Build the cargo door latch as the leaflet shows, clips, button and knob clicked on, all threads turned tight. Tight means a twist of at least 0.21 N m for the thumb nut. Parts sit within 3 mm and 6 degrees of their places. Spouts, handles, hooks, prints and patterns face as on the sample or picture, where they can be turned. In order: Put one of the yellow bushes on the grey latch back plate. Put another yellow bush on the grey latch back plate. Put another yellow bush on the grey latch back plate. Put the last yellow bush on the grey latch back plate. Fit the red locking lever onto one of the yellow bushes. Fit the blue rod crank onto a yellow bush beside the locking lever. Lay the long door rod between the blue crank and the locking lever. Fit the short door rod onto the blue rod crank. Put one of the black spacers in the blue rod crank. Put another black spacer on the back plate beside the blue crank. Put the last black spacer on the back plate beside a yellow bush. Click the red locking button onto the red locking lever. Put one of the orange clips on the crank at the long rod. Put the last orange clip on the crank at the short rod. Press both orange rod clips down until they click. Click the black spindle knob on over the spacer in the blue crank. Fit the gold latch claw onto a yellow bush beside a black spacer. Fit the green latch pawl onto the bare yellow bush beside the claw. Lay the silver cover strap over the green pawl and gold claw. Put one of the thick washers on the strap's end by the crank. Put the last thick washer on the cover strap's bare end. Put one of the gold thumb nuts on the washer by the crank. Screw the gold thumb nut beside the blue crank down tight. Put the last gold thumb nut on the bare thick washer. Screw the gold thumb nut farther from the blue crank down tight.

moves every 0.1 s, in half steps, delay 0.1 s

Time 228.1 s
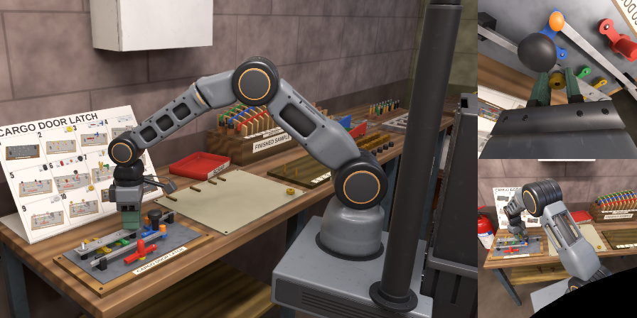C520 R440631489501600499511499401027e512539482

hold
R498500500500492500500
R500498500500454500500
R500498500500412500500
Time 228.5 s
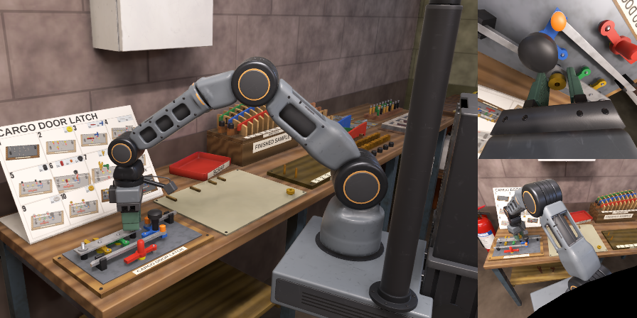C520 R440631489501600500524499403033e512539482

R500500500500390500500
R500500502498382500500
R500500502498384500500
R500498500500382500500
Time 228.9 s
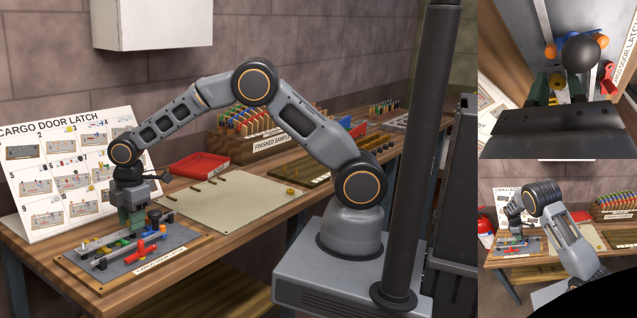C520 R440631489501600500587499451033e512539482

R500500500500382502500
R500500500498386500500
R500500502498384500500
R500500500500384500500
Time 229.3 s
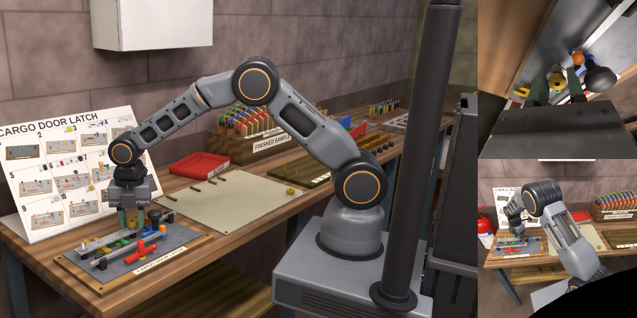C520 R440631489500600501595499532033e512539482

R500500500500384500500
R500500500500384500500
R500500500498384500500
R500498500498384500500
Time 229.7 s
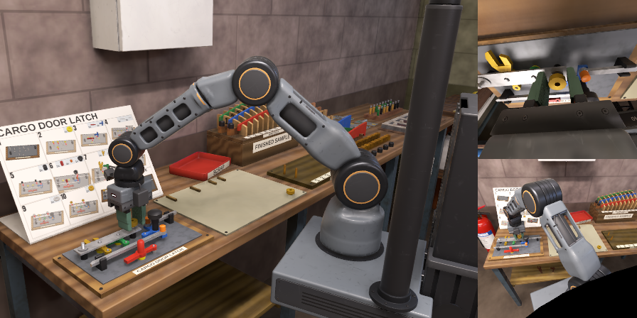C520 R440631489500600501540500591033e513539482

R500498500500382500500
R500500500500384500500
R500500500500384500500
R500500500498382500500
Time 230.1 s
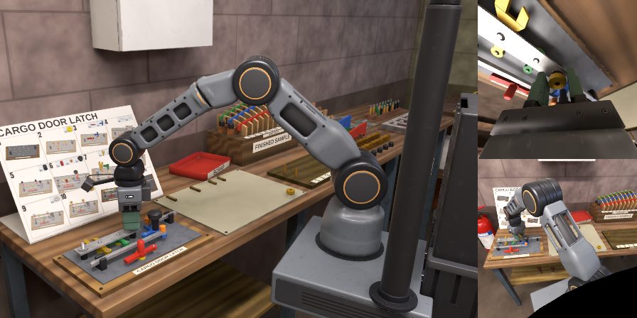C520 R440631489499600500458499591033e513538482

R500500500498384500500
R500500500498384500500
R500500500500384500500
R500500500500384502500
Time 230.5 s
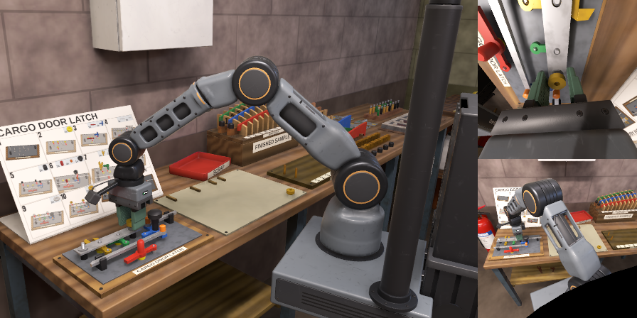C520 R440631489500600499405500530033e512539482

R500500500500384502500
R500500500500384500500
R500500500500384500500
R500500500498390500500
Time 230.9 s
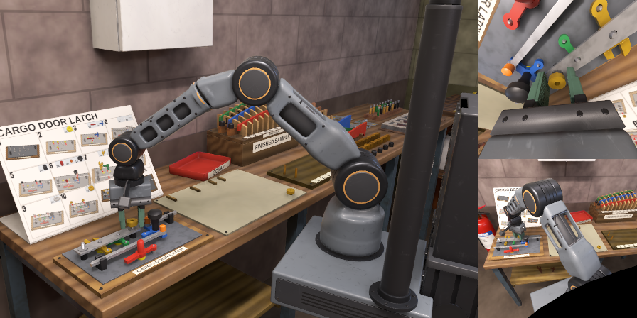C520 R440631489500600499413500450033e512539482

R500498500498430500500
R500500500500474500500
R500500500
R502500500500500500467
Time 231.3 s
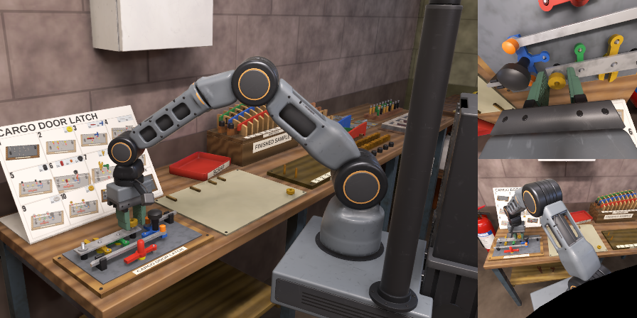C520 R440631489500600499433500425033e512539482

hold
hold
hold
hold
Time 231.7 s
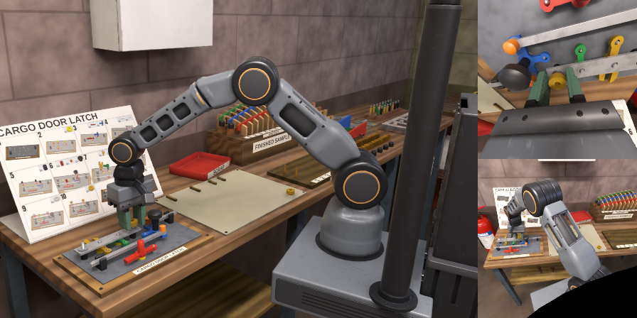C520 R440631489501600499433500426027e512539482

hold
R500500500500508500500
R500500500500546500500
R500500500502588500500
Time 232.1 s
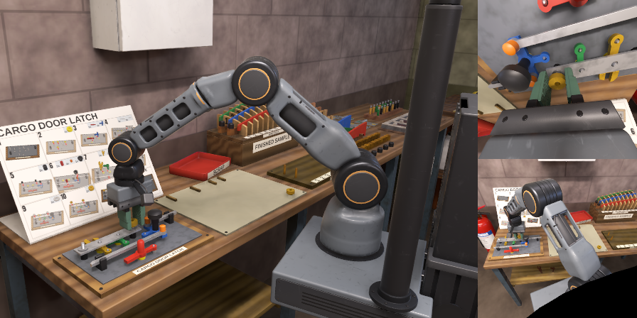C520 R440631489500600499424500435026e512539482

R500500500502610500500
R500500500500616500500
R500500500500618500500
R500500502500616498500
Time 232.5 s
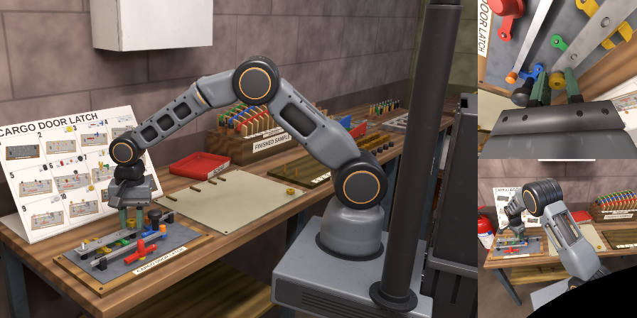C520 R440631489499600499400499510026e513538482

R500500502500618498500
R500500502502614498500
R500500500502614498500
R500500500500618500500
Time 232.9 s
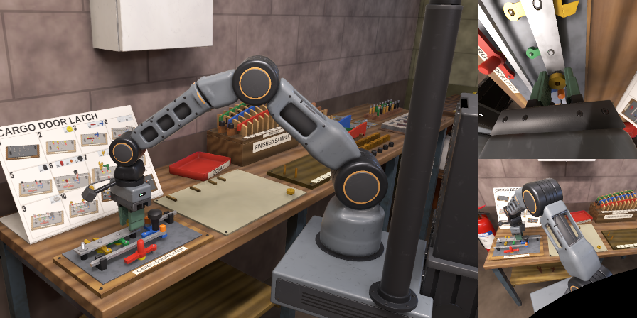C520 R440631489499600500440499580026e513538482

R500500500500618500500
R500500500500616500500
R500500500500616500500
R500500500500618500500
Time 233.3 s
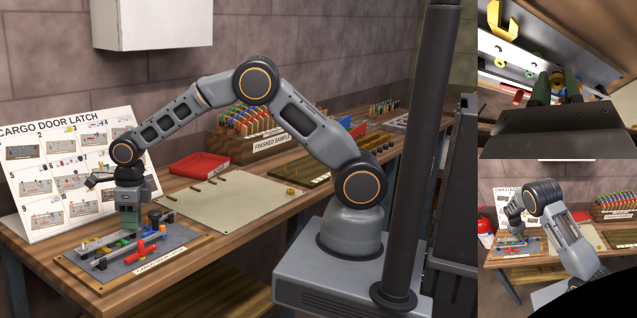C520 R440631489499600500520500598026e513538482

R500500500502616498500
R500500500502616498500
R500500500502616500500
R500500500502618500500
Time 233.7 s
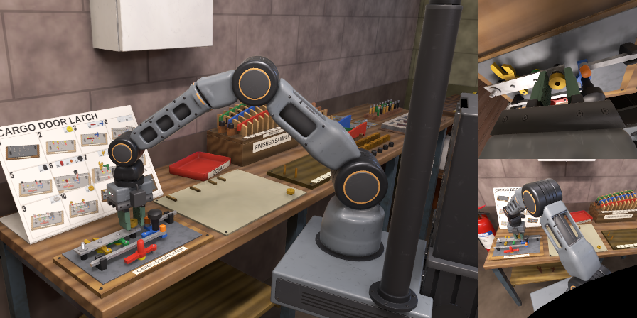C520 R440631489500600501586500551026e512539482

R500500500502616500500
R500500500500616498500
R500500500500618498500
R500500500500618498500
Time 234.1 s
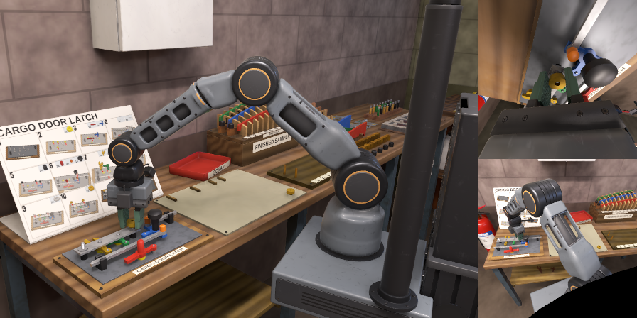C520 R440631489500600500595500470026e512539482

R500500500500618498500
R500500500500618498500
R500500500500616498500
R500500500500608498500
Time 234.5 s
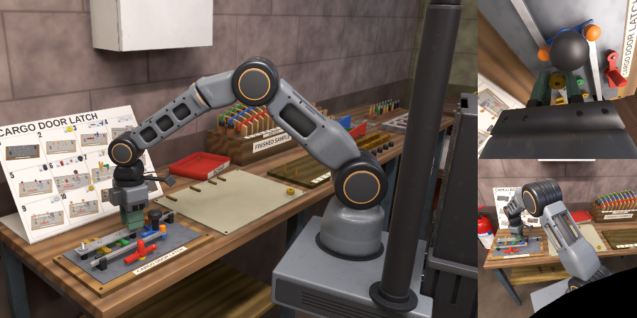C520 R440631489501600500542499409026e512539482

R500500500500570498500
R500500500500528500500
hold
hold
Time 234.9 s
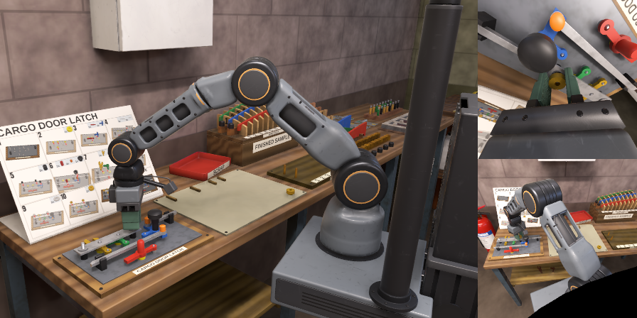C520 R440631489501600499511499401026e512539482

R500500500500500500510
R500500500500500500506
hold
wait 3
R500500500500492500500
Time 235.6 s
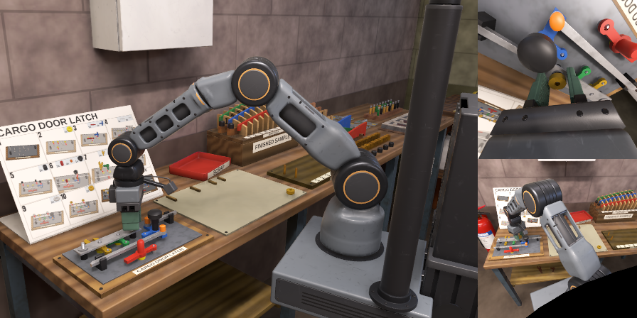C520 R440631489501600499511499401032e512539482

R500500500500454500500
R500500500500412500500
R500500500500388500500
R500500500500384500500
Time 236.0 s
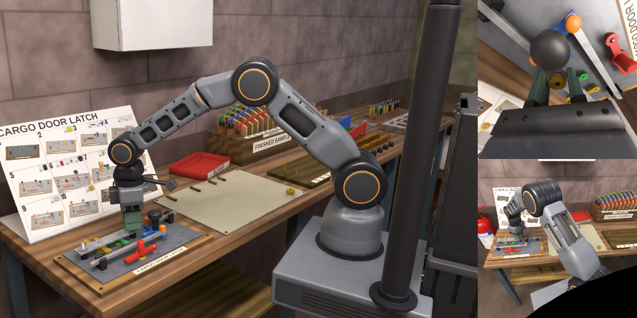C520 R440631489501600500551500414032e512539482

R500500500498382500500
R500498500498384500500
R500498502498384500500
R500500502500382500500
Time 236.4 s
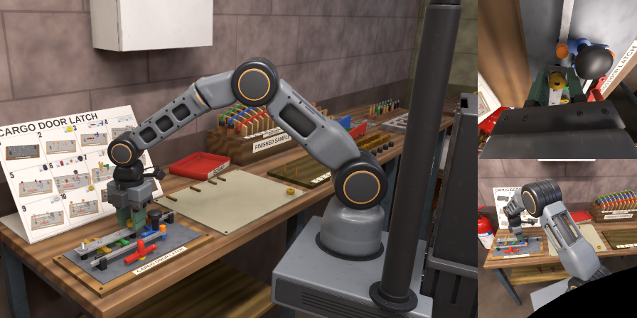C520 R440631489501600500598499480032e512539482

R500500500500384500500
R500500500500384500500
R500500500498384500500
R500500500498384500500
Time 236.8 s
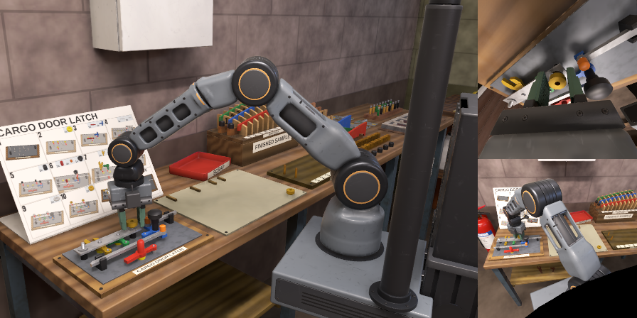C520 R440631489500600501580499560032e512539482

R500500500498384500500
R500500500500384500500
R500500500500382500500
R500500500498384500500
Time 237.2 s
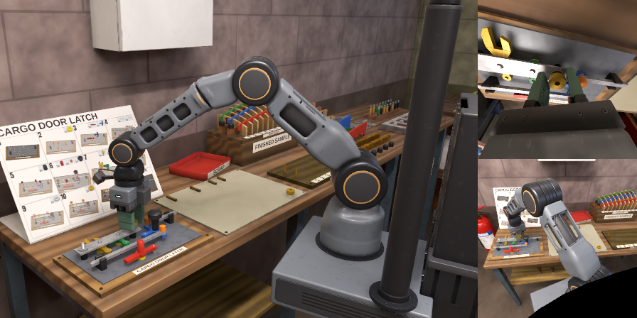C520 R440631489500600501509499600032e513539482

R500500500498386500500
R500500500500384502500
R500500500500382502500
R500500500500382500500
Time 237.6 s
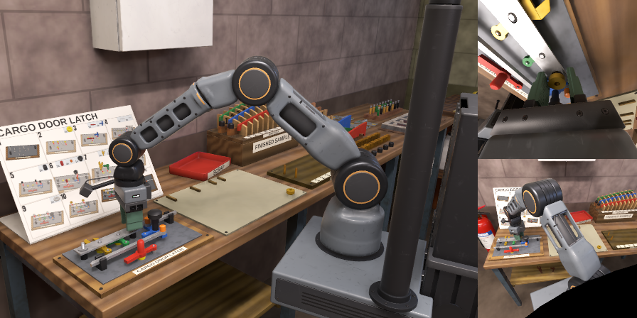C520 R440631489499600500433499574032e513538482

R500500500500384500500
R500500500498384500500
R500500500498384500500
R500500500500384500500
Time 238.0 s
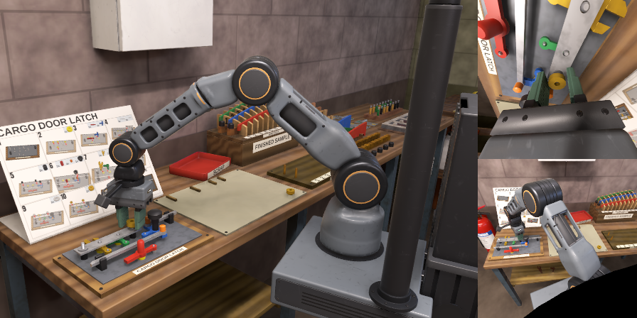C520 R440631489500600499400500500032e512539482

R500500500500384500500
R502498500500390500500
R500500500500430500500
R500500500500472500500
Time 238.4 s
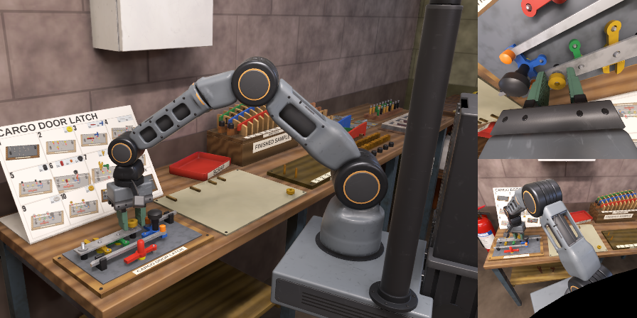C520 R440631489501600499430500429032e512539482

hold
R500500500500500500467
hold
hold
